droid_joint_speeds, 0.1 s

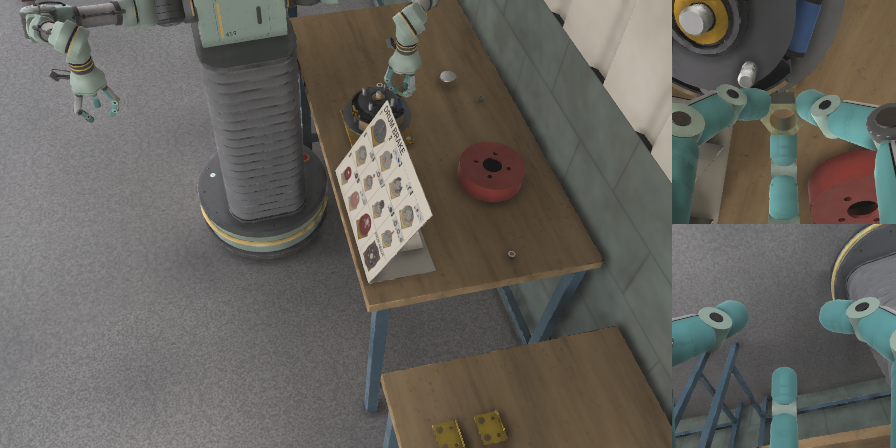R joints 131 75 -108 106 -127 139 29, 380 -450 272, 0 0 -100, -64 77 0, 50, tips 0 -33 147, 29 16 147, -29 17 147. L joints 103 75 -92 110 -126 123 125, 407 426 179, 0 0 -100, -68 74 0, 18, tips 0 17 146, 15 -9 146, -15 -9 146. Torso joints 335. Base. Camera 1843 -153 1518, -59 15 -80, 25 97 0

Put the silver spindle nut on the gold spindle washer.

[0.00, 0.00, 0.00, 0.00, 0.00, 0.00, 0.00, 0.65, 0.000, 0.000, 0.000, 0.000, 0.000, 0.000, 0.000, 0.000, 0.000, -0.17, -0.09, 0.25, 0.52, 0.08, 0.04, 1.20, 0.98, 0.000, 0.000, 0.000, 0.000, 0.000, 0.000, 0.000, 0.000, 0.000, 0.000, 0.000, 0.000, 0.00]
